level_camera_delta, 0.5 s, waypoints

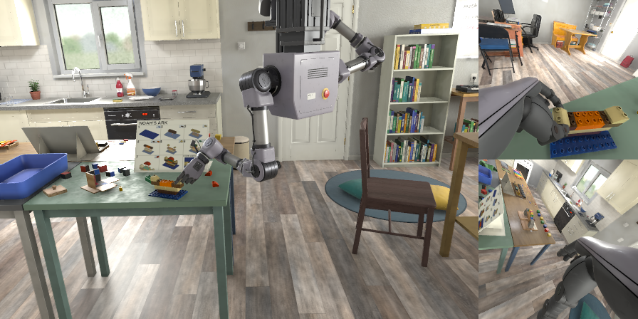R 359 104 1952, 0 100 0, -63 0 78, 96, tips 15 -12 123, 26 105 124, 5 106 125, -16 106 122, -40 102 103. L -297 594 1514, -64 73 24, 22 -12 97, 14, tips 16 -26 124, 22 -66 125, 5 -45 63, -12 -43 56, -28 -40 51. Base. Camera 668, -1 31 95, 100 3 0

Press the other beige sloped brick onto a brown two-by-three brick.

R501500500 L501500499500500499486t502479494i498522493m500500500r500500500l500500500 B500500500
